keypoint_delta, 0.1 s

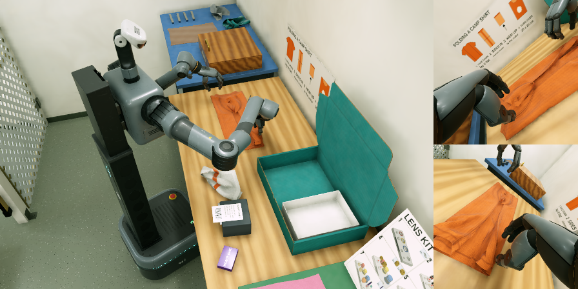R 131 1135 1292, -1 100 0, -16 0 99, 39, tips 16 19 124, 26 75 125, 6 75 125, -15 75 121. L -79 1078 1574, 16 99 3, -98 16 -14, 40, tips 17 -19 123, 26 -75 125, 6 -75 125, -15 -75 121. Base. Camera 1214, -4 69 72, 100 6 0

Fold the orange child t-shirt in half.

R503500485497500493499501502t500500500i500499500m500500500r500500500 L509499490502501500502500497t500500500i500501500r500500500 B500500511
